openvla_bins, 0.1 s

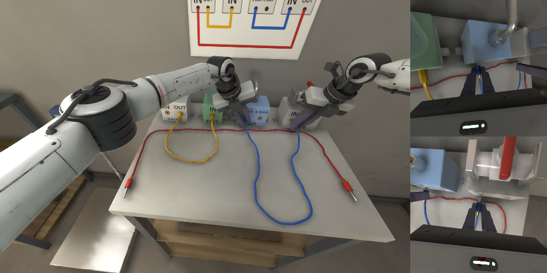R 339 -41 601, -14 45 88, 98 19 6, 15. L 156 -62 623, 45 45 77, 89 -25 -38, 16. Base. Head 0 46. Camera 453, 0 -70 -71

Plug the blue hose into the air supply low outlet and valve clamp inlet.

128 128 128 128 128 128 1 129 127 130 129 127 129 0 128 128 128 128 128
